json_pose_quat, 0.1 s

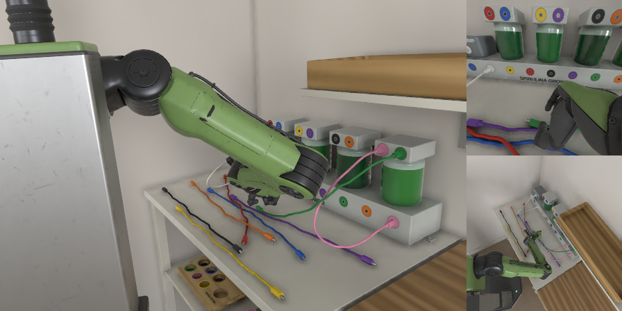R 404 -466 35, 50 8 -86, 19 -98 2, 14, tips 18 26 106, 17 68 108, 7 43 74, -10 40 66. Base. Camera -615 -206 508, 95 -16 -28, -19 -98 -6
{"arm": {"position": [0.404, -0.466, 0.035], "rotation": [0.015, -0.960, -0.093, -0.264], "gripper": 0.014, "thumb": [0.018, 0.026, 0.106], "index": [0.017, 0.068, 0.108], "middle": [0.007, 0.043, 0.074], "ring": [-0.010, 0.040, 0.066]}, "base": [0.000, 0.000, 0.000]}

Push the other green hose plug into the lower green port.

{"arm": {"position": [0.420, -0.469, 0.014], "rotation": [0.020, -0.962, -0.078, -0.261], "thumb": [0.017, 0.026, 0.106], "index": [0.018, 0.068, 0.107]}}
